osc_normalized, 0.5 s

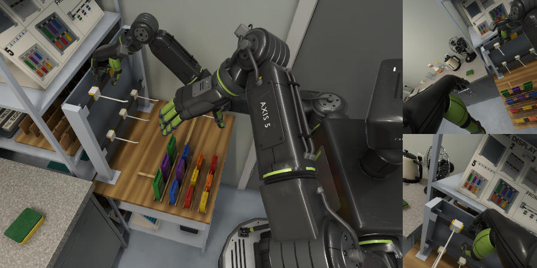R 705 -341 441, 19 16 -97, 96 -22 15, 18, tips 15 24 124, 15 71 126, 6 43 71, -10 41 61, -21 39 56. L 422 -66 583, 0 0 -100, -100 0 0, 96, tips 15 12 123, 21 -106 124, 4 -106 125, -13 -107 122, -28 -104 102. Base. Camera 418 304 1044, -2 -59 -80, -100 -2 4

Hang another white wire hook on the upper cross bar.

[-0.476, -0.325, -0.418, -0.136, 0.011, 0.048, 0.61, 0.000, 0.000, 0.000, 0.000, 0.000, 0.000, 0.000, 0.004, 0.007, 0.001, 0.001, 0.017, -0.002, -0.001, 0.013, 0.000, -0.002, 0.000, 0.000, 0.000, 0.000, -1.00, 0.000, 0.000, 0.000, 0.000, 0.000, 0.000, 0.000, 0.000, 0.000, 0.000, 0.000, 0.000, 0.000, 0.000, 0.000, 0.000, 0.000, 0.000]
